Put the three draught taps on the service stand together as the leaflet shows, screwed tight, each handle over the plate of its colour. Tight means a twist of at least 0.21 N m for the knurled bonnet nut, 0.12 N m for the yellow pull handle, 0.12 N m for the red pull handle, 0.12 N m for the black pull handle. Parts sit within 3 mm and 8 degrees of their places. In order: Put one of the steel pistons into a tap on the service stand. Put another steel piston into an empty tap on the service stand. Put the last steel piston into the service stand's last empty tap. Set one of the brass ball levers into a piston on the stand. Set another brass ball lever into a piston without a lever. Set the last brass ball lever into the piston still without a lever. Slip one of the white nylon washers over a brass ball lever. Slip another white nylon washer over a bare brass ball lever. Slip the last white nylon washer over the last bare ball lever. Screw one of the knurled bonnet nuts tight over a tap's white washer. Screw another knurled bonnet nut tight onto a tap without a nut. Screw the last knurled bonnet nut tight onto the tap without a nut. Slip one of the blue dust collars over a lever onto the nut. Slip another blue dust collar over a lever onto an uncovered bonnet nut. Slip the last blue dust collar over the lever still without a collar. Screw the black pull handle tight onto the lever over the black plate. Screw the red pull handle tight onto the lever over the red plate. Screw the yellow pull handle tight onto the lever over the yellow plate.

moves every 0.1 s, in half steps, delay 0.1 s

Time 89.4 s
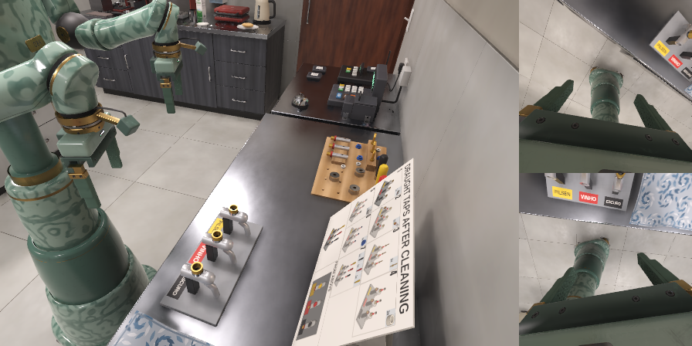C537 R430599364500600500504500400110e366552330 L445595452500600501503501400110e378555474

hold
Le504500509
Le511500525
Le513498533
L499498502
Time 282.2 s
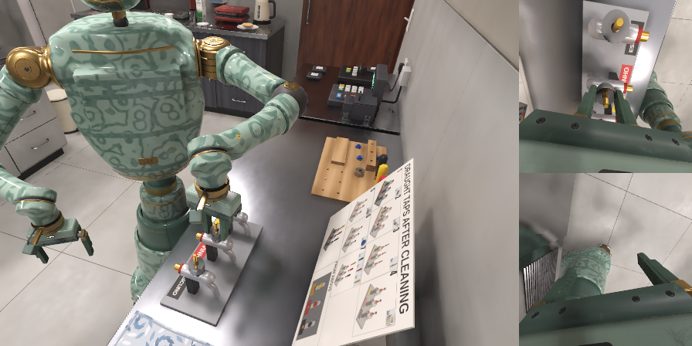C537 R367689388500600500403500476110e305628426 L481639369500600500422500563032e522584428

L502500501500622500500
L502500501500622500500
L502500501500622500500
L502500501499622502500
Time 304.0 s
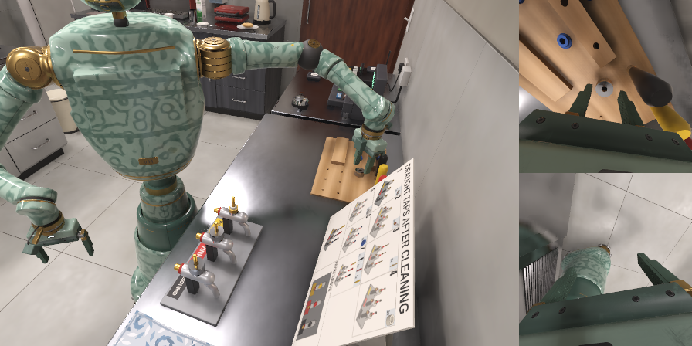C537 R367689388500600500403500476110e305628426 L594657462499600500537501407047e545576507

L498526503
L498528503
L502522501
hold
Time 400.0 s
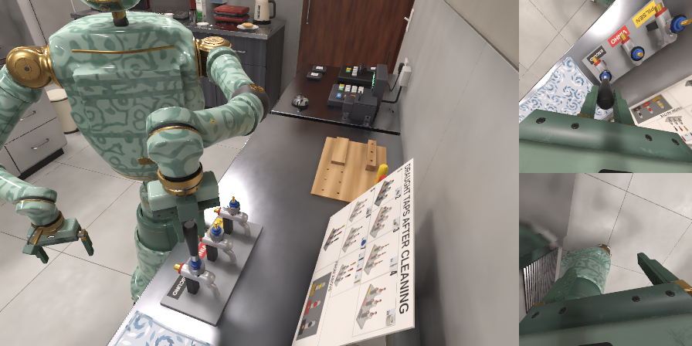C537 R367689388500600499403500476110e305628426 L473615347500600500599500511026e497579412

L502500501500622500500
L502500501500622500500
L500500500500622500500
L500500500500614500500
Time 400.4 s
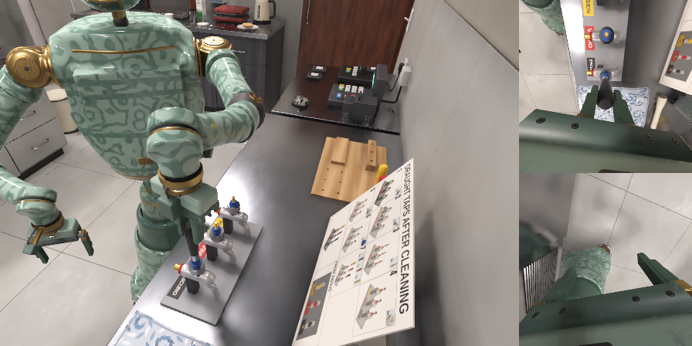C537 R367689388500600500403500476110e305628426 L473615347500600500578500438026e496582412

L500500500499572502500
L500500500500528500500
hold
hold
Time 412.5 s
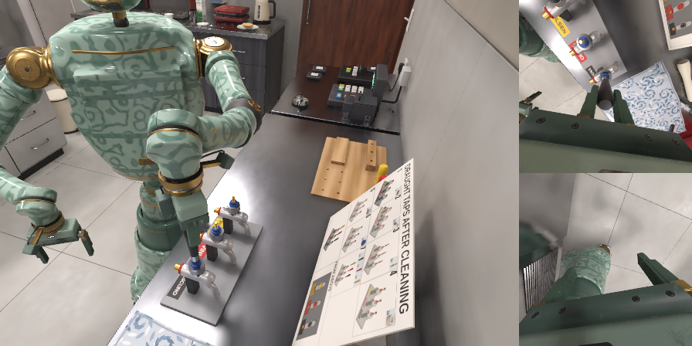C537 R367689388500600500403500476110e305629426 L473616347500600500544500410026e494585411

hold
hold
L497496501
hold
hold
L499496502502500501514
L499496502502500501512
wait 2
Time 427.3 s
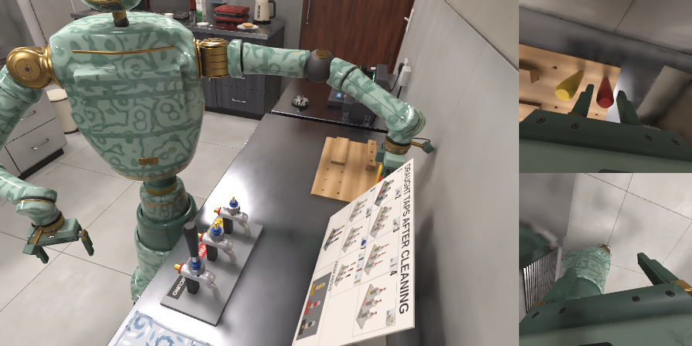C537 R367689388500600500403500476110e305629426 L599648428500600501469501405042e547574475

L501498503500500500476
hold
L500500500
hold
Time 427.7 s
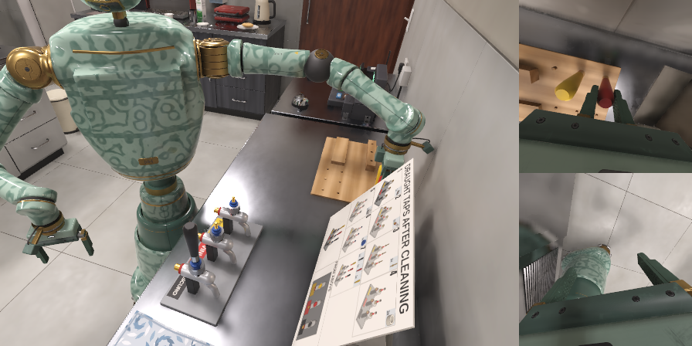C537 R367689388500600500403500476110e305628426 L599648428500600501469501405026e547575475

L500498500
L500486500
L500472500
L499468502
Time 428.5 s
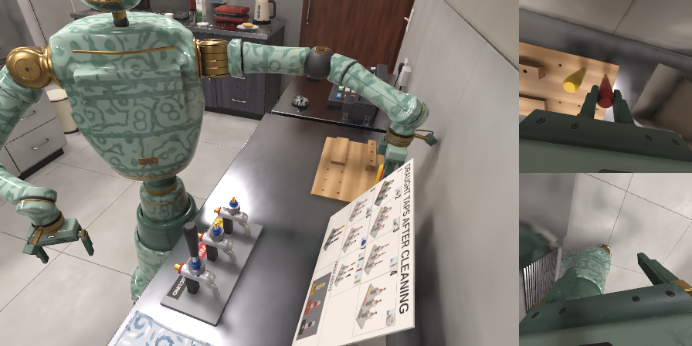C537 R367689388500600500403500476110e305629426 L599642428500600501469501405026e548573477

L500478500
L500452500
L496422500
L491402499500498500500
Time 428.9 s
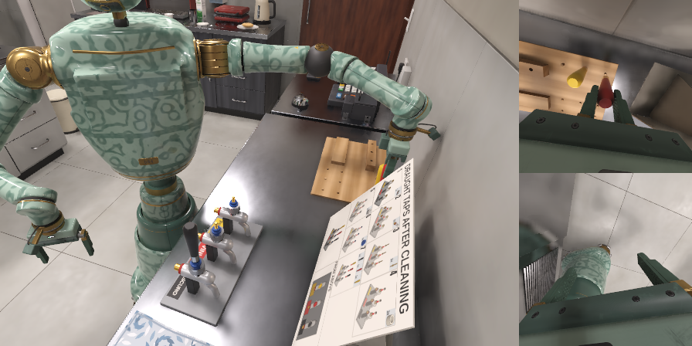C537 R367689388500600500403500476110e305629426 L598633428500600500469500405026e548570479

Re499500502 L485390494e498466508
L477390491e496462502
L462396482502498501500
L445408474502496501500
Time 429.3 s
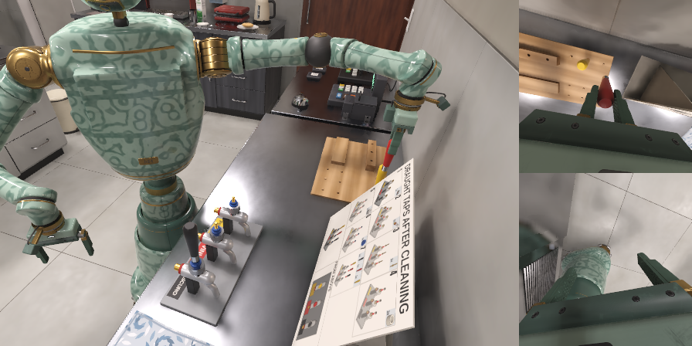C537 R367689388500600500403500476110e305628426 L594610426500600500470500405026e547563480

L424436464502494501500
L407466456500492500500
L399490451501492503500
L395500449501492503500
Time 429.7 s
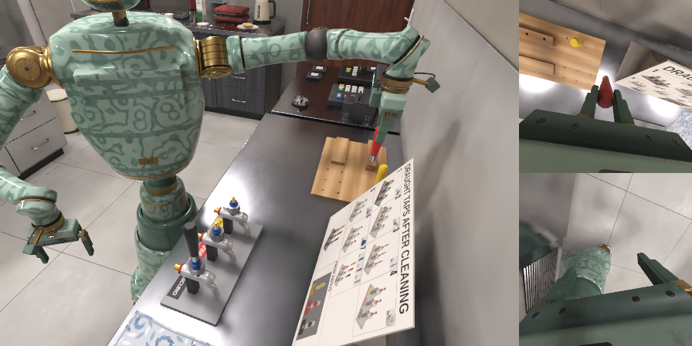C537 R367689388500600500403500476110e305628426 L579601418501600500474500403026e547561481

L393504448501492503500
L392506450499494502500
L392506450499494502500e491474472
L394504451499492502500e489470461
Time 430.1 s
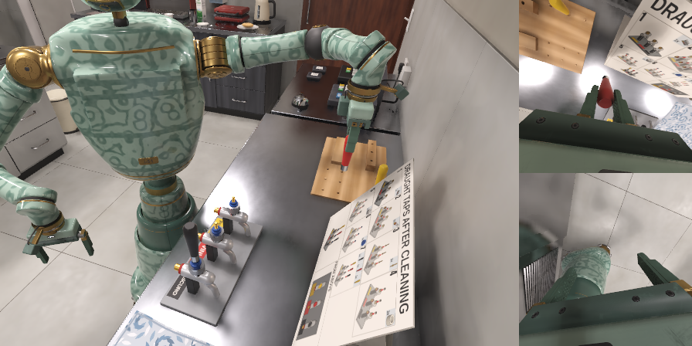C537 R367689388500600500403500476110e305628426 L557603407500600500479501402026e546559478

L393502448499492502500
L392506450501492503500
L392506450501492503500
L392504450499492502500
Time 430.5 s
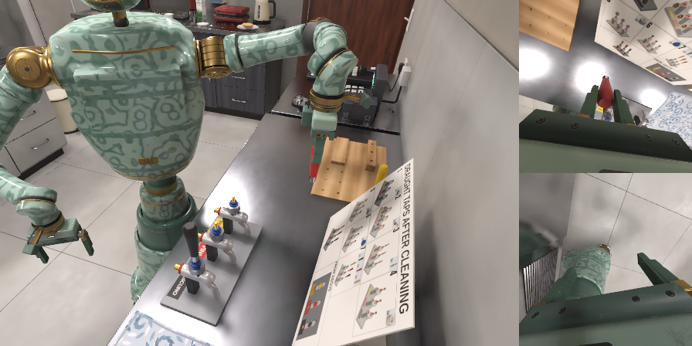C537 R367689388500600500403500476110e305629426 L535603396500600501485501401026e543553469

L395504449499492502500
L392504450499492502500
L392506450499492502500
L393506448499492502500
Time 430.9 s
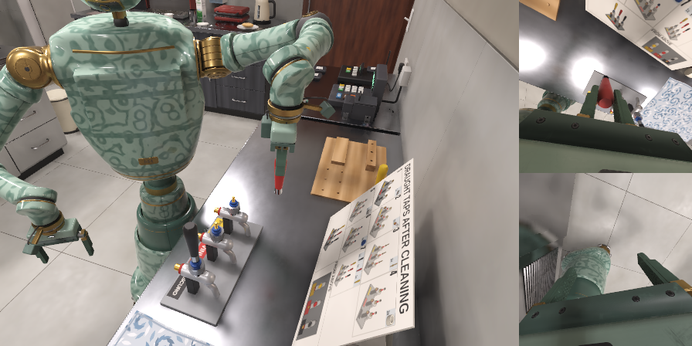C537 R367689388500600500403500476110e305629426 L510604384500600501492501400026e535546451

L393504448499492502500
L394504451499492502500
L401508455499494502500
L414512461500494500500
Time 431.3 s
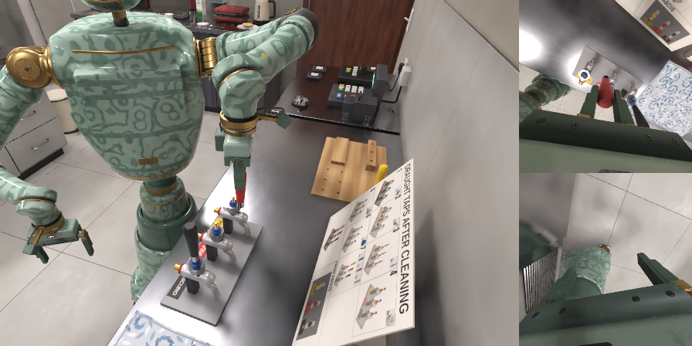C537 R367689388500600500403500476110e305629426 L489605373500600501497501400026e523543436

L440518471
L467524485
L486518496
hold
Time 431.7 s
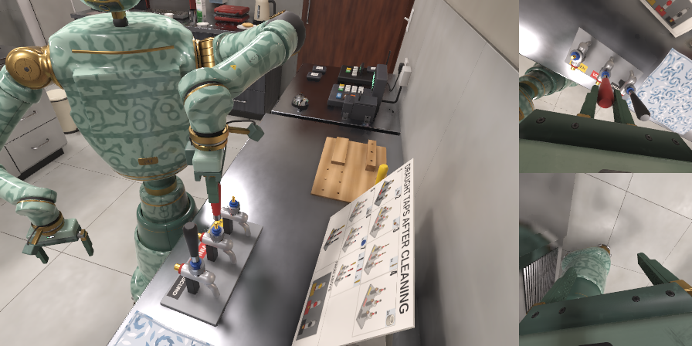C537 R367689388500600500403500476110e305629426 L481609369500600501499501400026e517543431

hold
hold
L498506499499498502500
L497514501
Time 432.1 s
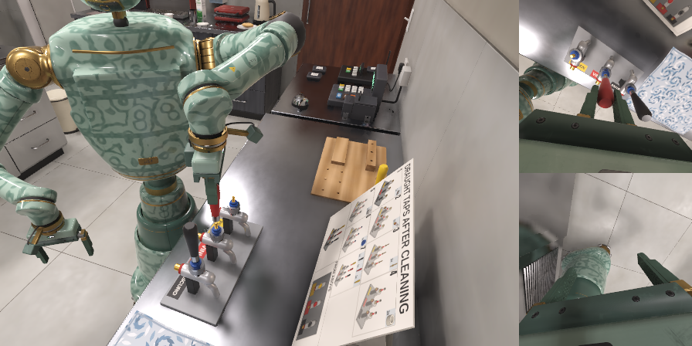C537 R367689388500600500403500476110e305628426 L481610369499600501499501400026e517544430

L499516502
L499514502
L499512502
L502512501
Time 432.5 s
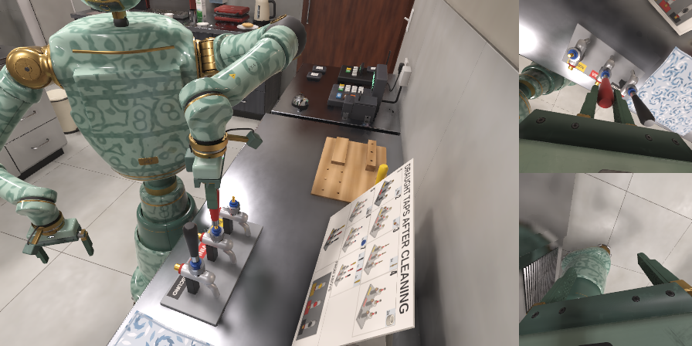C537 R367689388500600500403500476110e305629426 L480613369499600500499500400026e517545430

hold
L500502500
hold
hold
L500502500500550500500
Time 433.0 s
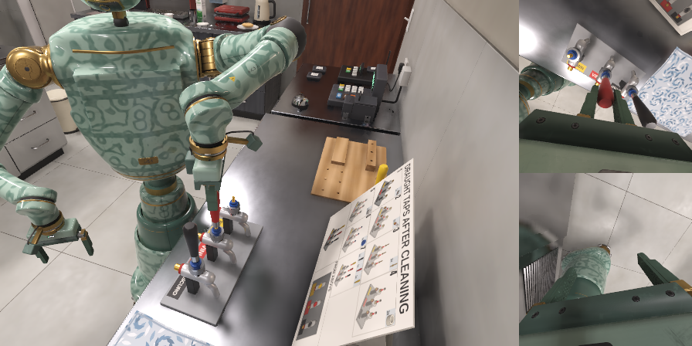C537 R367689388500600499403500476110e305628426 L480614369499600500499500400026e517546430

L500502500500598500500
L500502500499618502500
L500502500499622502500
L500502500499622502500
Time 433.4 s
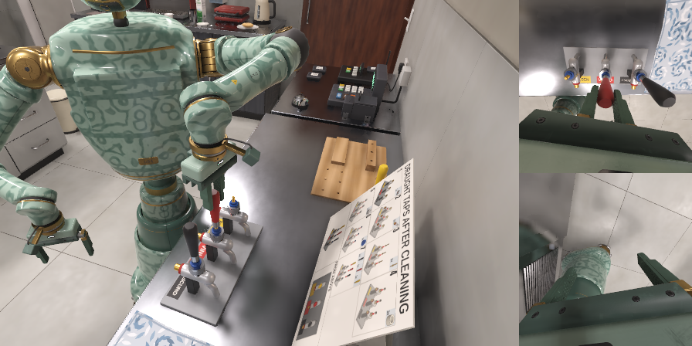C537 R367689388500600500403500476110e305629426 L481614369499600501429500430026e520553429

L500502500499622502500
L500502500499622502500
L500502500499620502500
L499502502499622502500
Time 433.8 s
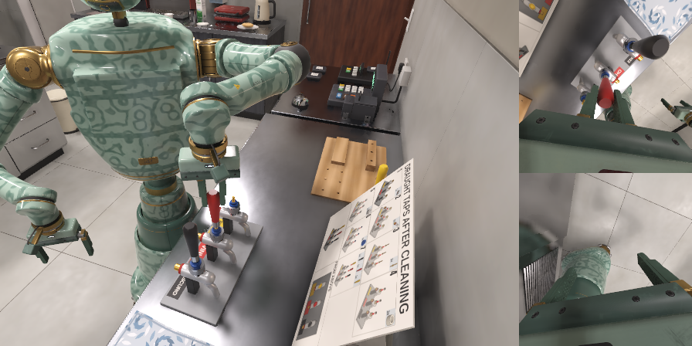C537 R367689388500600500403500476110e305628426 L481614369500600501400500500026e521558428

L499502502499622502500
L499502502499622502500
L499502502499620502500
L499502502499622502500
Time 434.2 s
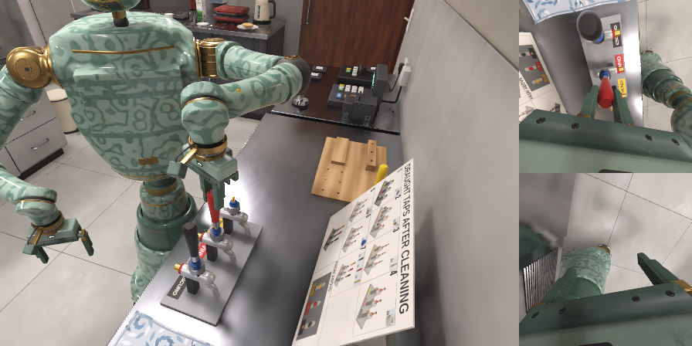C537 R367689388500600500403500476110e305628426 L481614369500600500445500583026e522567427

L499502502500622500500
L499502502500622500500
L499502502499622502500
L499502502499622502500
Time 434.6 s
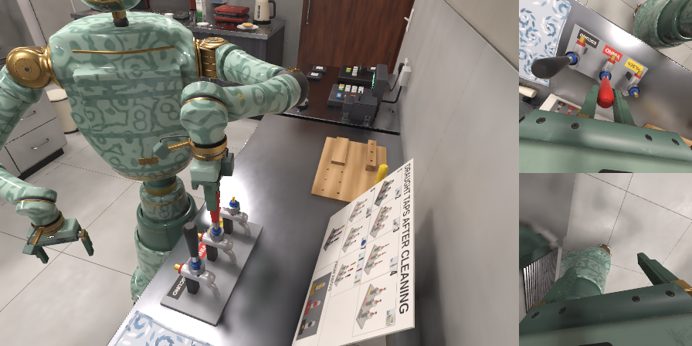C537 R367689388500600500403500476110e305628426 L481614369500600500530500595026e522574426

L499502502499622502500
L499502502497620501500e490544494
L499502502497622501500e494536499
L500500500499622502500e497516501
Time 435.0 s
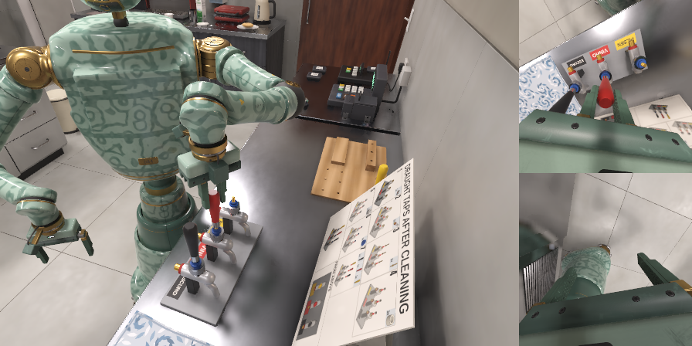C537 R367689388500600500403500476110e305629426 L481614369500600500593500537026e520581425

L499500502499622502500e498506499
L499500502499620502500e500504500
L499500502499620502500e500506500
L499500502498620503500e501512503
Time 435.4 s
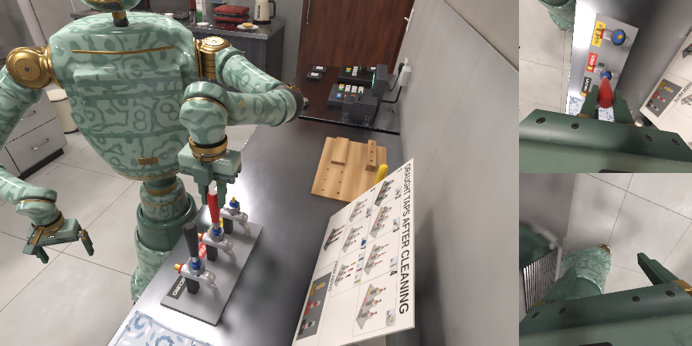C537 R367689388500600500403500476110e305629426 L481614369500600500587500451026e520582425

L499500502498612503500e500506500
L499500502499572502500
hold
L499500502502504501500
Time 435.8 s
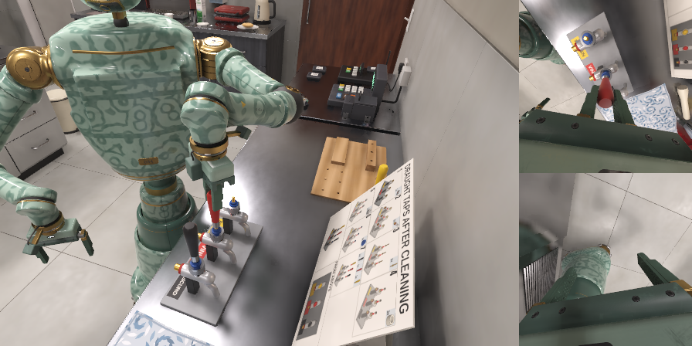C537 R367689388500600500403500476110e305629426 L481614369499600499550500414026e520583425

hold
hold
L499500502500500500514
L499500502500500500512
hold
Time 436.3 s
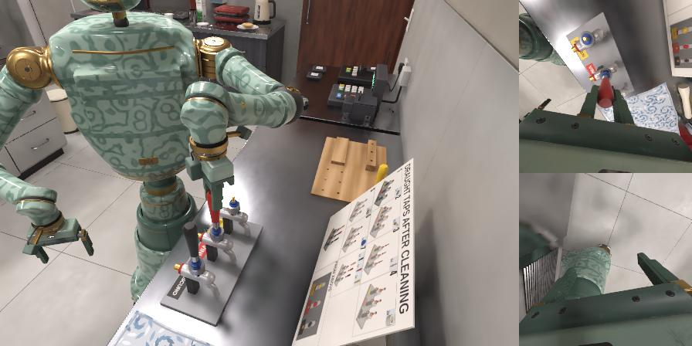C537 R367689388500600500403500476110e305629426 L481614369500600499550500413040e519583425

hold
L500500500502492501514
L500500500502450501500
L500498500501404498500
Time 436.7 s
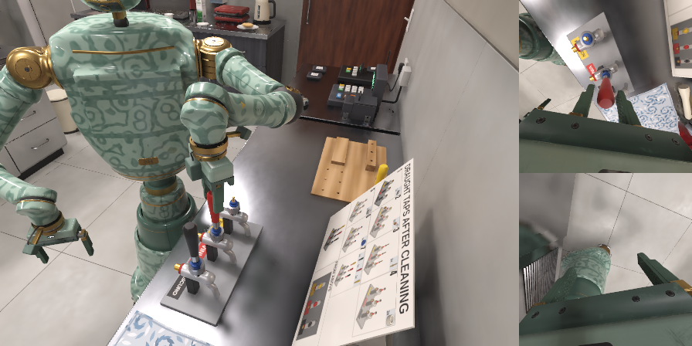C537 R367689388500600500403500476110e305629426 L481615369499600500555501417052e520582425

L502498501501382498500
L501498503500380500500
L499498502500378500500
L500498500500378500500
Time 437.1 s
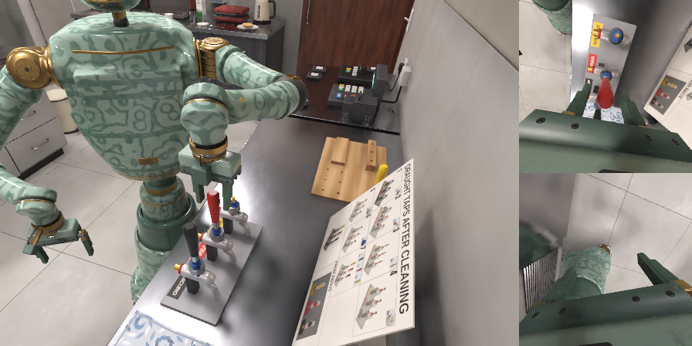C537 R367689388500600500403500476110e305629426 L481614369500600500599500487052e522574427

L500500500500378500500
L502500501502378501500
L502498501502378501500
L500498500500378500500
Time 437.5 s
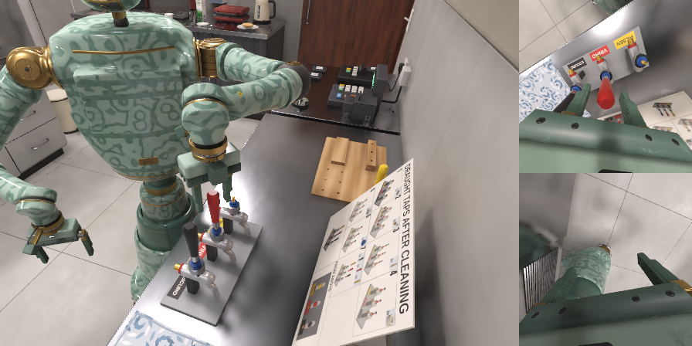C537 R367689388500600500403500476110e305629426 L481615369500600500579500561052e522568427

L499498502501380498500
L499498502500380500500
L500498500500378500500
L500498500502378501500
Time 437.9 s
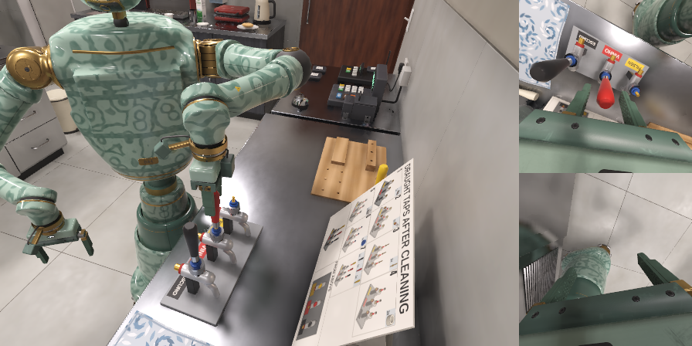C537 R367689388500600500403500476110e305629426 L480615369500600500502500600052e522560428

L500498500502378501500
L500498500500380500500
L499498502500380500500
L499498502500378500500
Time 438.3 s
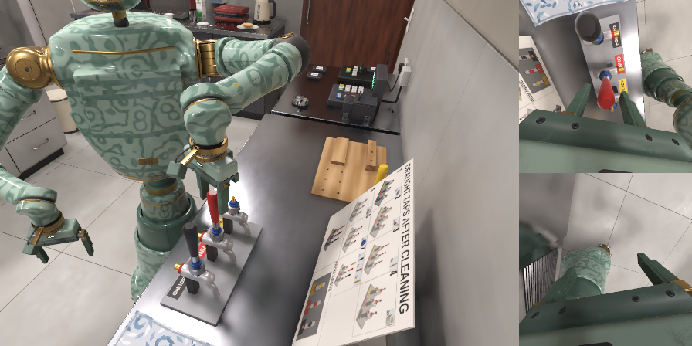C537 R367689388500600500403500476110e305629426 L481615369500600500423500564052e520553429

L502498501500378500500
L500498500500378500500
L500500500500378500500
L500500500499388502467e493484503
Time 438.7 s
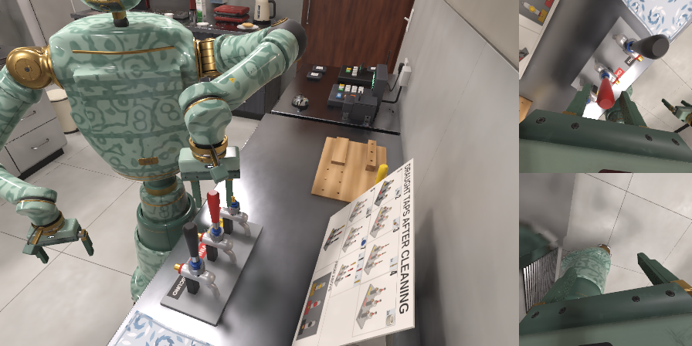C537 R367689388500600500403500476110e305629426 L480615369500600500405500468052e516544430

L499498502499430502500
L501498503502474501500
hold
L499498502500508500500
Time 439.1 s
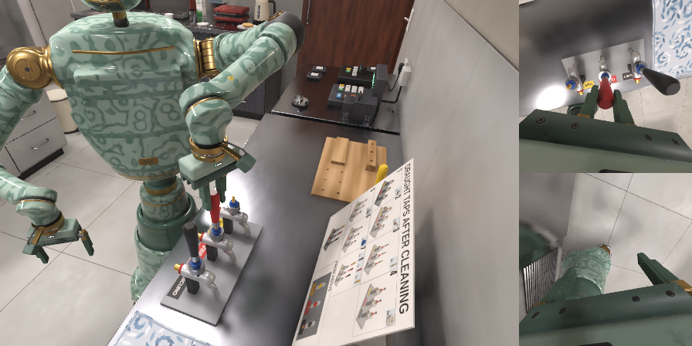C537 R367689388500600500403500476110e305629426 L481615369500600500427500431026e516543430

L499500502500550500491
L499500502500596500500
L499500502500618500500
L499500502500622500500
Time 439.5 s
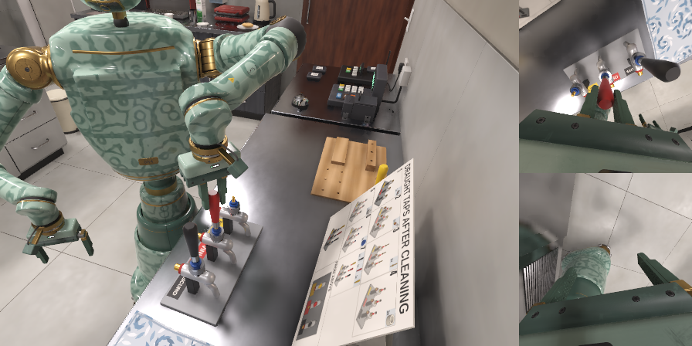C537 R367689388500600500403500476110e305629426 L480615369500600500404500471026e519549429

L499500502500622500500
L501500503499622502500
L501500503499622502500
L499500502500622500500
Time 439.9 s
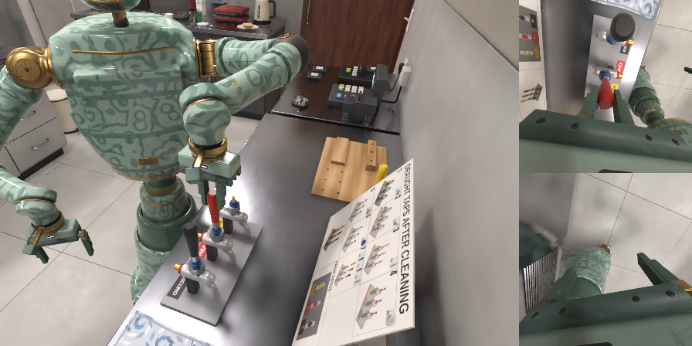C537 R367689388500600500403500476110e305629426 L480615369500600500418500557026e521557428

L502500501499622502500
L502500501499622502500
L502500501497622501500
L500500500499622502500
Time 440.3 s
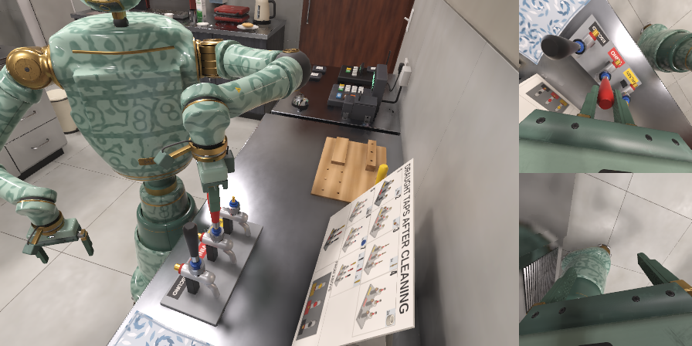C537 R367689388500600500403500476110e305629426 L480615369500600500494500600026e522565428

L500500500499622502500
L500500500497622501500
L500500500497620501500
L501500498499620502500
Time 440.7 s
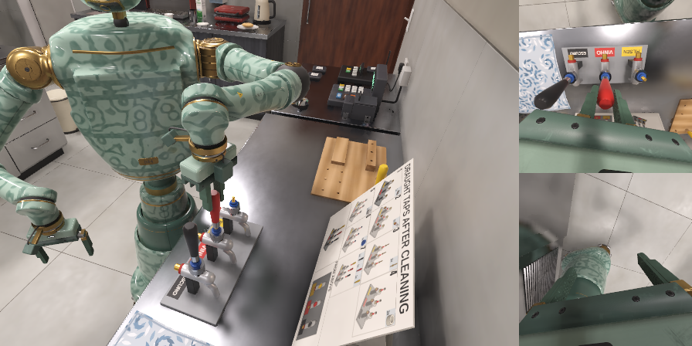C537 R367689388500600500403500476110e305629426 L480615369500600500566500575026e522570427

L501500498499622502500
L498500499496622502500
L498500499498622503500
L498500499499622502500
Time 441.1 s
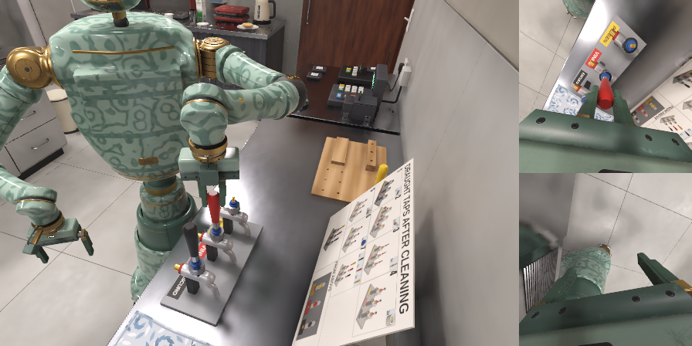C537 R367689388500600500403500476110e305629426 L481615369500600500600500495026e521578426

L498500499499622502500e494524499
L498500499499614502500
L498500499499572502500
L497500501499528502500
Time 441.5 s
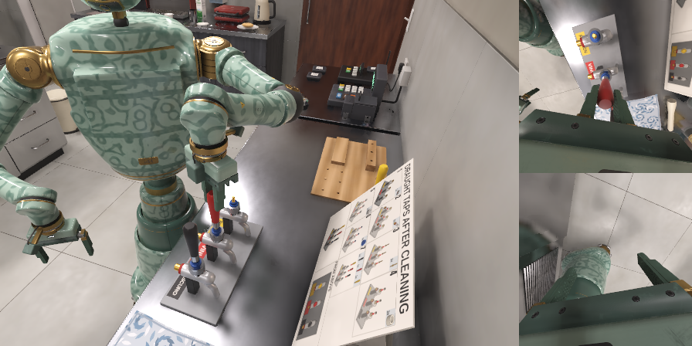C537 R367689388500600500403500476110e305628426 L481615369500600500554500416026e519584425

hold
hold
L497500501502498501515
L497500501502500501512
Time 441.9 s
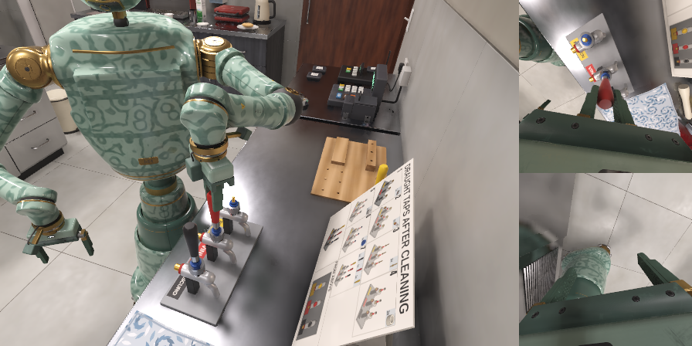C537 R367689388500600500403500476110e305629426 L481615369500600500550500413026e519584425

L497498501499500502500
L500498500
L502500501500492500514
L500500500500450500500
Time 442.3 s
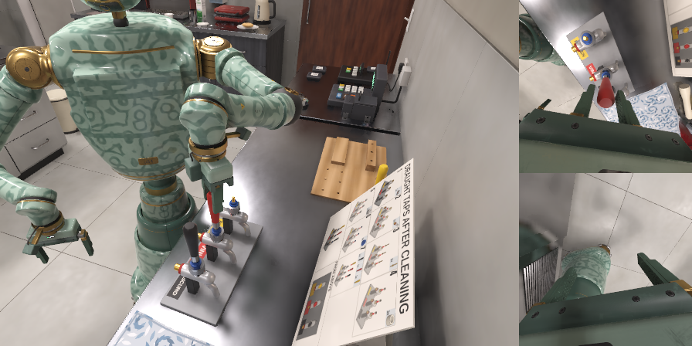C537 R367689388500600500403500476110e305629426 L481615369499600500551500414039e519584425

L500498500500404500500
L499496502500382500500
L499498502502380501500
L500498500502378501500
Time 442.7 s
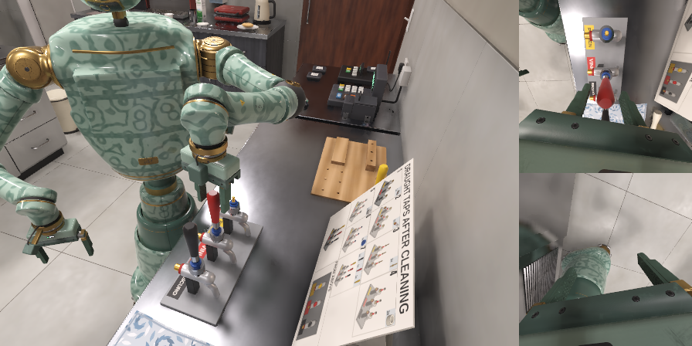C537 R367689388500600500403500476110e305629426 L480615369500600500594500465052e521577426

L500498500500378500500
L502498501501380498500
L501500503502378501500
L499500502502378501500
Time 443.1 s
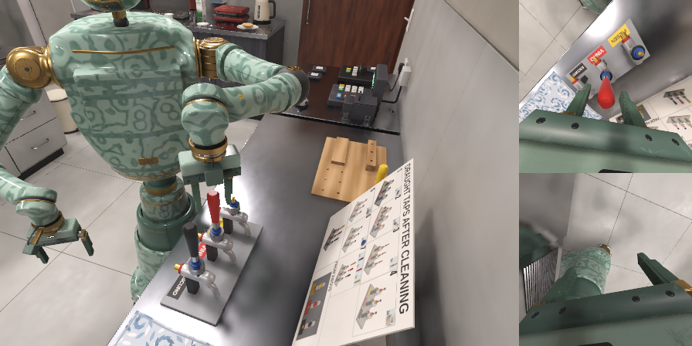C537 R367689388500600500403500476110e305629426 L481615369500600500591500542052e522571427

L500498500500378500500
L500498500500378500500
L502498501500380500500
L502498501502380501500
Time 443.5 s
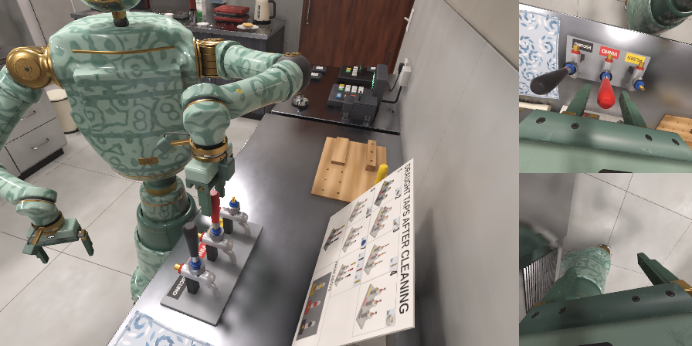C537 R367689388500600500403500476110e305629426 L480615369499600500513501599052e522561428

L499498502502378501500
L499498502502378501500
L499498502501378498500
L500500500501378498500
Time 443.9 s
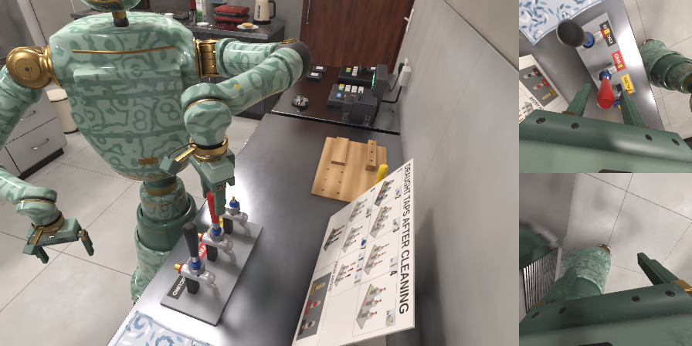C537 R367689388500600500403500476110e305629426 L480615369499600500439500579052e521556429

L500500500500380500500
L502498501499380502500
L501498503500378500500
L499498502502378501500
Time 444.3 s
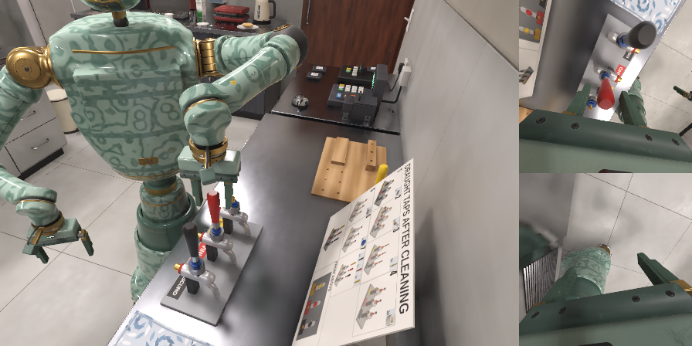C537 R367689388500600500403500476110e305629426 L481615369500600499400500491052e518547430

L500498500502386501467e490482501
L500498500500428500500
hold
hold
